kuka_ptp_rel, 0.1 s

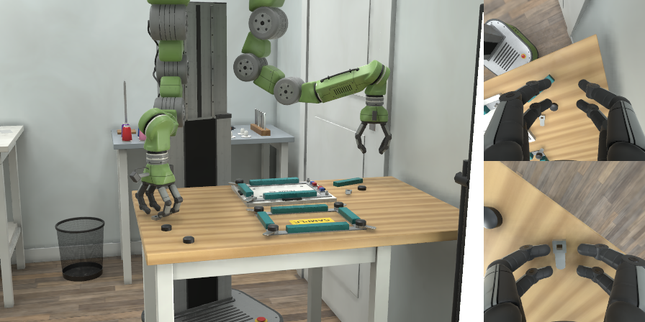R joints 35 -26 55 69 139 121 -90, 364 -395 8, 0 1 -100, -97 -24 0, 37, tips 18 -27 131, 18 26 131, -18 26 131, -18 -26 131. L joints 30 -24 74 58 54 -140 -111, 414 392 117, 0 0 -100, 71 71 0, 41, tips 19 29 147, 18 -28 147, -18 -28 146, -18 29 146. Torso joints 750. Base. Camera 1862 -1165 509, -80 56 -20, 57 82 0

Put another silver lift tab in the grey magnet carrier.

R: PTP_REL {A1 -0.26, A2 0.45, A3 -0.21, A4 -0.30, A5 0.05, A6 -0.09, A7 0.32}
R: GRIP(34.4)
R: SET_thumb({thumb_x 0.0, thumb_y 2.3, thumb_z -1.0})
R: SET_index({index_x 0.0, index_y -2.2, index_z -1.4})
R: SET_middle({middle_x 0.0, middle_y -2.5, middle_z -0.9})
R: SET_ring({ring_x 0.0, ring_y 2.1, ring_z -0.9})
L: GRIP(42.1)
